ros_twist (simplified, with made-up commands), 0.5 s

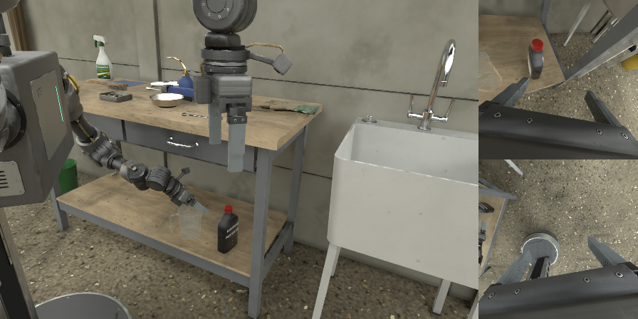R 454 -358 1042, 0 0 -100, 0 -100 0, 110. L 522 241 567, 71 3 -70, 21 -96 17, 110. Camera 331 -794 1215, 30 87 -39, 95 -31 3

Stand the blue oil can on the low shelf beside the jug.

right_twist: {linear: {x: 0.000, y: 0.000, z: 0.000}, angular: {x: 0.00, y: 0.00, z: 0.00}}
right_gripper: {position: 0.110}
left_twist: {linear: {x: -0.075, y: -0.103, z: 0.191}, angular: {x: -0.54, y: -0.19, z: -0.26}}
left_gripper: {position: 0.110}
